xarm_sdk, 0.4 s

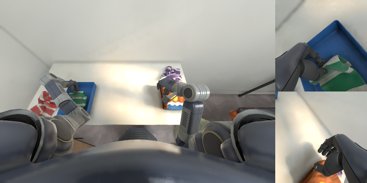R 368 -147 243, 8 4 -100, 90 42 9, 30, tips 15 24 124, 21 69 126, 4 69 126, -13 70 121, -27 72 109. L 453 503 71, -31 0 -95, -95 0 31, 3, tips 16 -33 125, 21 -51 126, 8 -51 126, -13 -47 122, -28 -48 109. Base. Head 0 62. Camera 97 1 746, 47 0 -88, 0 -100 0
right.set_servo_cartesian([368.3, -146.6, 243.5, 174.8, -0.1, 114.9])
right.set_gripper_position(267)
right.move_thumb(14.8, 24.2, 124.2)
right.move_index(20.8, 69.4, 125.6)
right.move_middle(4.1, 69.4, 125.6)
right.move_ring(-12.9, 70.0, 121.4)
right.move_little(-27.1, 72.2, 109.1)
left.set_servo_cartesian([453.4, 503.4, 71.3, 162.0, -0.1, -90.0])
left.set_gripper_position(29)
left.move_thumb(15.7, -32.9, 125.1)
left.move_index(21.4, -51.0, 125.9)
left.move_middle(8.3, -51.5, 126.3)
left.move_ring(-12.6, -47.1, 122.2)
left.move_little(-27.9, -48.4, 109.2)
base.move(0.0, 0.0, 0.0)
head.move(-0.1, 61.9)

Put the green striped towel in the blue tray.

right.set_servo_cartesian([368.0, -146.6, 243.4, 174.8, -0.1, 114.9])
right.set_gripper_position(269)
right.move_thumb(14.8, 24.3, 124.2)
right.move_index(20.8, 69.5, 124.9)
right.move_middle(4.1, 69.9, 125.3)
right.move_ring(-12.9, 70.1, 121.4)
right.move_little(-27.1, 72.3, 109.0)
left.set_servo_cartesian([471.2, 500.3, 41.5, 159.0, -0.2, -90.0])
left.set_gripper_position(0)
left.move_thumb(20.4, -74.6, 103.9)
left.move_index(18.3, -26.5, 114.0)
left.move_middle(4.6, -39.1, 119.5)
left.move_ring(-12.5, -47.4, 121.9)
left.move_little(-27.8, -48.4, 109.2)
base.move(0.1, 0.0, 0.0)
